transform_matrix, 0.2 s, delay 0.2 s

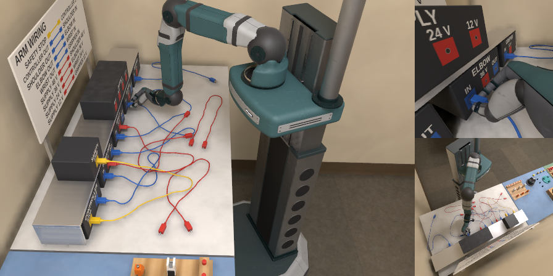R 409 -468 836, 78 -20 -60, -22 -97 4, 2, tips 16 35 123, 16 60 125, 7 45 62. Base. Camera 599 879 1814, -28 -69 -66, -93 36 1
matrix: 0.591 -0.219 0.777 0.409 -0.098 -0.975 -0.200 -0.468 0.801 0.042 -0.598 0.836; gripper: 0.002; thumb: 0.016 0.035 0.123; index: 0.016 0.060 0.125; middle: 0.007 0.045 0.062
base: 0.000 0.000 0.000

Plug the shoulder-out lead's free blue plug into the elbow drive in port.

matrix: 0.588 -0.209 0.781 0.423 -0.092 -0.977 -0.193 -0.471 0.803 0.041 -0.594 0.835; gripper: 0.000; thumb: 0.019 0.064 0.109; index: 0.022 0.030 0.111
